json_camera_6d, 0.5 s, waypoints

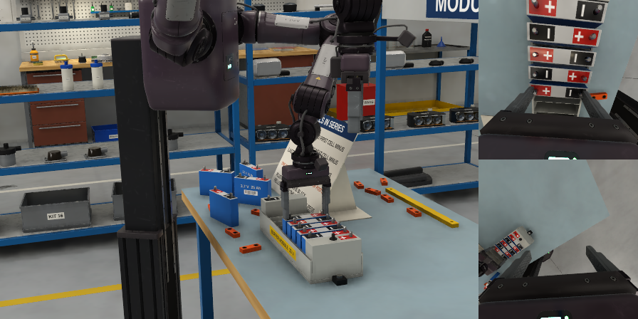R 211 -72 1176, 3 97 24, -22 24 -95, 110. L 169 132 1648, 3 97 24, -96 10 -25, 95. Base. Camera 638, -3 -97 -24
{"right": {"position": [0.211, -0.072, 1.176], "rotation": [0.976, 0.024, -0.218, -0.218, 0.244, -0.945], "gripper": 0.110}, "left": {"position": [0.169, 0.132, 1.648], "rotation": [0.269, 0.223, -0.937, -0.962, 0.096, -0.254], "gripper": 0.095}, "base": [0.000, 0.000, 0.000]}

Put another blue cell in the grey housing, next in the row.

{"right": {"position": [0.211, -0.073, 1.176], "rotation": [0.976, 0.023, -0.219, -0.218, 0.244, -0.945], "gripper": 0.110}, "left": {"position": [0.169, 0.133, 1.649], "rotation": [0.270, 0.224, -0.936, -0.962, 0.094, -0.254], "gripper": 0.110}, "base": [0.000, 0.000, 0.000]}
